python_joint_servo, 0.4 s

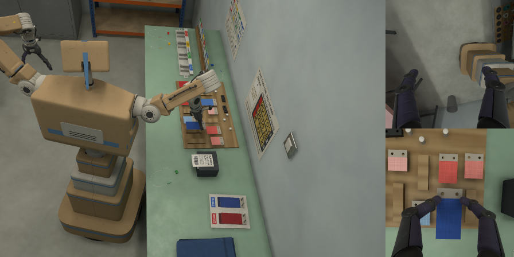R joints -24 131 -11 133 -48 -14 -54, 256 -533 89, 10 -35 -93, -96 -27 0, 37, tips 0 -26 146, 0 28 147. L joints -8 132 18 124 -67 35 -128, 289 414 235, 0 0 -100, 0 -100 0, 126, tips 0 75 146, 0 -74 147. Torso joints 449. Base. Camera -915 -454 1528, 62 -2 -79, 16 -98 15
right.servo_j([-0.414, 2.279, -0.187, 2.319, -0.844, -0.252, -0.949])
right.gripper.move(0.037)
right.move_thumb(0.000, -0.026, 0.146)
right.move_index(0.000, 0.028, 0.147)
left.servo_j([-0.138, 2.302, 0.314, 2.168, -1.169, 0.617, -2.230])
left.gripper.move(0.126)
left.move_thumb(0.000, 0.075, 0.146)
left.move_index(0.000, -0.074, 0.147)
torso.move(0.449)
base.move(0.000, 0.000, 0.000)

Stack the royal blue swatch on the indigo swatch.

right.servo_j([0.119, 2.331, -0.651, 2.387, -0.821, -0.141, -1.223])
right.gripper.move(0.022)
right.move_thumb(0.000, 0.002, 0.133)
right.move_index(0.000, -0.013, 0.127)
left.servo_j([-0.144, 2.301, 0.313, 2.168, -1.166, 0.612, -2.228])
torso.move(0.451)
